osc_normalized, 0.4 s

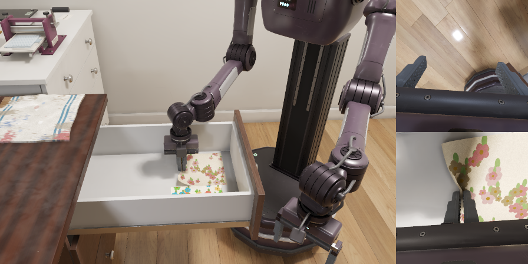R 475 -159 564, 0 0 -100, -71 71 0, 5. L 593 327 676, 0 0 -100, 0 -100 0, 110. Camera 1093 452 1331, -61 -53 -58, -66 75 1

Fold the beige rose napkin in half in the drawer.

[0.016, -0.020, 0.007, 0.000, 0.000, 0.000, 0.91, 0.000, 0.000, 0.000, 0.000, 0.000, 0.000, -1.00]
